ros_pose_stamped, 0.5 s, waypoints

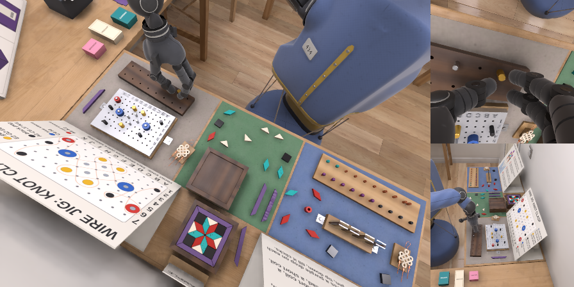R 639 -121 52, -3 26 -97, -67 71 21, 15, tips 0 -19 176, 15 18 178, -15 17 178. Base. Camera 757 255 634, -22 -26 -94, -86 50 6
pose: {position: {x: 0.6387, y: -0.1207, z: 0.0517}, orientation: {x: -0.356, y: 0.925, z: 0.126, w: 0.032}}
gripper: {position: 0.0148}
thumb: {thumb_x: 0.0000, thumb_y: -0.0195, thumb_z: 0.1761}
index: {index_x: 0.0152, index_y: 0.0181, index_z: 0.1784}
middle: {middle_x: -0.0152, middle_y: 0.0174, middle_z: 0.1777}
base: {forward: 0.0000, left: 0.0000, turn_left: 0.000}

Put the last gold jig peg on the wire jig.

pose: {position: {x: 0.6388, y: -0.1210, z: 0.0417}, orientation: {x: -0.356, y: 0.925, z: 0.127, w: 0.033}}
gripper: {position: 0.0151}
thumb: {thumb_x: 0.0000, thumb_y: -0.0186, thumb_z: 0.1769}
index: {index_x: 0.0152, index_y: 0.0157, index_z: 0.1784}
middle: {middle_x: -0.0152, middle_y: 0.0161, middle_z: 0.1783}
